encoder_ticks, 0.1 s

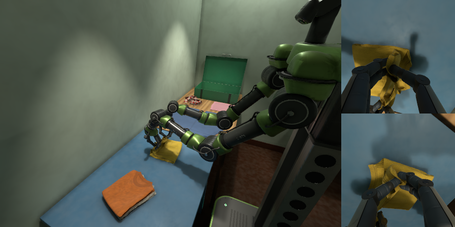R joints -16 32 76 10 -76 169, 658 -27 78, -13 0 -99, -86 -49 12, 0, tips 0 -4 144, 12 7 147, -12 10 142. L joints -12 33 74 -8 -76 -167, 683 105 77, -14 0 -99, 99 3 -14, 0, tips 0 -9 138, 12 -22 146, -12 -23 147. Torso joints 579. Base. Camera 246 808 742, 37 -81 -46, -90 -43 2
1862,2407,2914,2166,1186,3965,0,0,-4,144,12,7,147,-12,10,142,1914,2422,2890,1962,1185,152,0,0,-9,138,12,-22,146,-12,-23,147,579,0,0,2048

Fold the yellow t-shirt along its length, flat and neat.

1861,2403,2924,2165,1180,3968,0,0,20,128,12,-18,134,-12,1,139,1914,2421,2893,1963,1183,150,0,0,-19,130,12,-2,139,-12,-2,139,579,0,0,2048
